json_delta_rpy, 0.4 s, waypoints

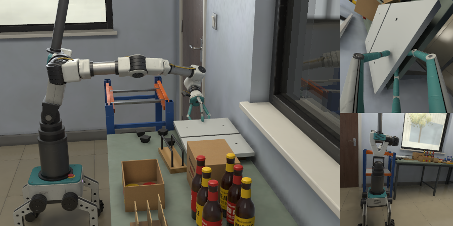R 794 -331 794, 2 -86 -51, -2 51 -86, 39, tips 0 -27 199, 22 13 200, -23 13 200. Base. Camera 390 -2432 1620, 11 93 -34, 99 -12 -1

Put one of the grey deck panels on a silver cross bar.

{"arm": {"position": {"x": 0.0, "y": 0.1, "z": 0.1}, "grip": 0.10, "thumb": {"thumb_x": 0.0, "thumb_y": 1.1, "thumb_z": 0.2}, "index": {"index_x": -7.4, "index_y": -3.9, "index_z": 0.2}, "middle": {"middle_x": 7.0, "middle_y": -3.9, "middle_z": 0.0}}, "base": {"forward": -0.1, "left": -0.1, "turn_left": 0.0}}
